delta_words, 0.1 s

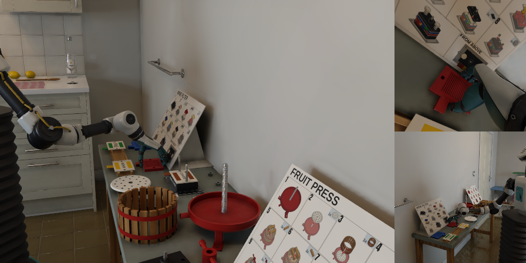R -185 581 1542, 0 100 0, 95 0 30, 76, tips 16 4 125, 21 96 127, 4 94 125, -13 94 121, -28 93 108. Base. Camera 596, 0 27 96, 100 -1 0

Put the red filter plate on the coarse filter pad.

R up 3 tipaway 0 close 16t500520499i500492501m501490499r500496500l500500500 B500500500
